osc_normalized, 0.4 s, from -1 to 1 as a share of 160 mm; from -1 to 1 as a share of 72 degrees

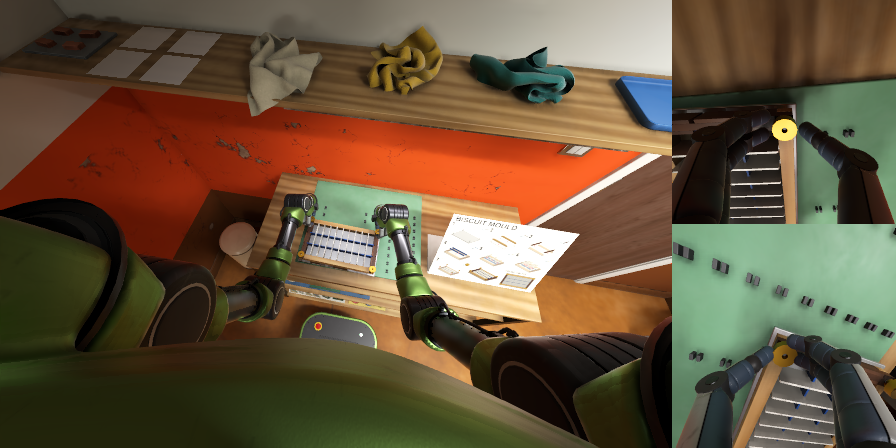R 557 -101 883, -9 -4 -99, -90 -42 10, 16, tips 0 -19 145, 12 11 146, -12 17 147. L 567 210 885, -1 -1 -100, 98 -19 -1, 31, tips 0 25 145, 12 -23 146, -12 -23 147. Base. Camera 98 10 1789, 45 8 -89, 18 -98 0

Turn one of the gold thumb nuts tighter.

[0.002, -0.004, 0.000, 0.000, 0.000, 0.000, 0.98, 0.000, 0.000, 0.000, 0.000, 0.000, 0.000, 0.000, 0.000, 0.000, 0.003, -0.002, -0.002, 0.004, 0.001, 0.006, 0.51, 0.000, 0.000, 0.000, 0.000, 0.000, 0.000, 0.000, 0.000, 0.000, 0.000, 0.000, 0.000]
